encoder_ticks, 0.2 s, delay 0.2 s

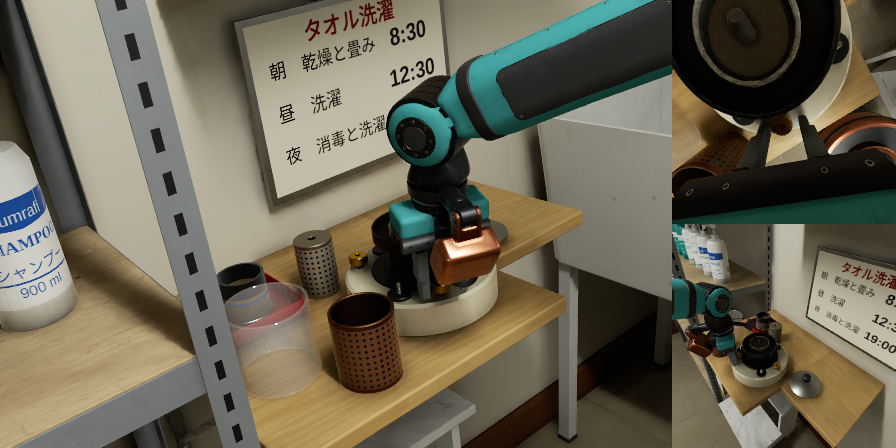R joints -13 -3 115 -6 62 -138, 622 105 69, 13 -7 -99, -45 -89 0, 40. Camera 59 667 518, 74 -54 -40, -64 -75 -16
1904,2019,3352,1980,2750,479,40

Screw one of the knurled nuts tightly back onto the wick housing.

1904,2020,3351,1980,2750,479,13
